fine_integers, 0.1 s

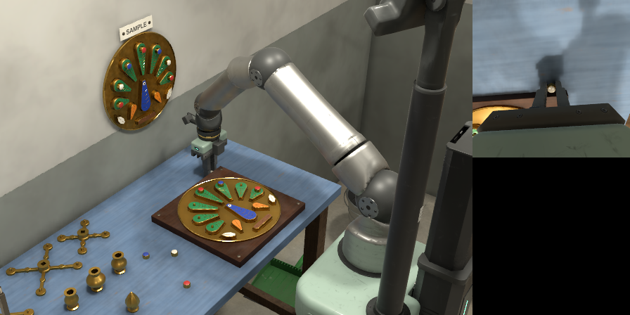R 637 -145 15, 0 0 -100, -1 -100 0, 17. Camera -382 1093 1124, 50 -67 -55, -80 -60 0
63747,-14472,1523,31387,-105,-42,1674

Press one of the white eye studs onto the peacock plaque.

63757,-14480,3345,31401,-113,-32,0
